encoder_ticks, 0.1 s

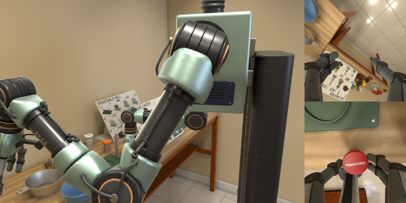R joints 2 7 91 7 -93 109, 430 -285 928, 0 -1 -100, -33 -94 1, 49, tips 0 -34 146, 12 32 147, -12 32 147. L joints 21 22 111 25 -112 -59, 538 324 1186, 31 -2 -95, -35 93 -13, 71, tips 0 44 145, 12 -44 147, -12 -44 147. Torso joints 942. Base. Camera 33 746 1520, 26 -93 -26, -97 -26 -3
2074,2133,3084,2124,985,3292,49,0,-34,146,12,32,147,-12,32,147,2293,2303,3306,2336,770,1372,71,0,44,145,12,-44,147,-12,-44,147,942,0,0,2048

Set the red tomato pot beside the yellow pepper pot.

2074,2132,3084,2124,985,3292,32,0,-7,136,12,13,141,-12,13,141,2293,2303,3306,2336,770,1372,72,0,45,145,12,-44,147,-12,-44,147,942,0,0,2048
